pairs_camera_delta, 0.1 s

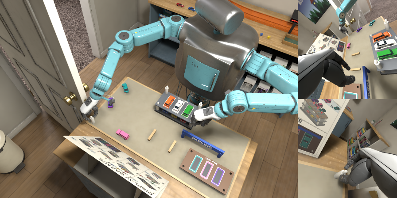R -302 95 1144, -2 59 81, -84 42 -33, 11, tips 15 28 124, 15 65 125, 6 43 74. L 226 114 990, -2 60 80, 100 1 2, 11, tips 15 -29 124, 15 -65 126, 7 -43 74. Base. Camera 1910, 2 -59 -81

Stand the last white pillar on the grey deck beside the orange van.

R: position x=+0 y=-1 z=+1 grip=-6 thumb thumb_x=+0 thumb_y=+4 thumb_z=+0 index index_x=+0 index_y=-5 index_z=+0 middle middle_x=+0 middle_y=+0 middle_z=+0 | L: position x=+0 y=+0 z=+0 grip=+1 thumb thumb_x=+0 thumb_y=+0 thumb_z=+1 index index_x=+0 index_y=+0 index_z=+0 middle middle_x=+0 middle_y=+0 middle_z=+0 | base forward=+0 left=+0 turn_left=+0.0
